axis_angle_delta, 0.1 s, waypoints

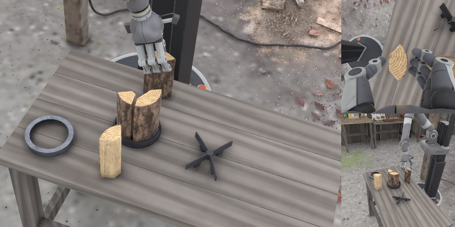R 389 282 171, -18 31 -93, 87 50 0, 65, tips 0 -45 175, 30 44 178, 0 43 178, -30 43 178. Camera 1458 968 1369, -57 -33 -75, -58 81 8

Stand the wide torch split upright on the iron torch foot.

rotation: 0.76 -0.38 0.52 0.4; gripper: 5.9; thumb: 0.0 0.5 0.1; index: 0.0 -0.5 0.0; middle: 0.0 -0.5 0.0; ring: 0.0 -0.5 0.0
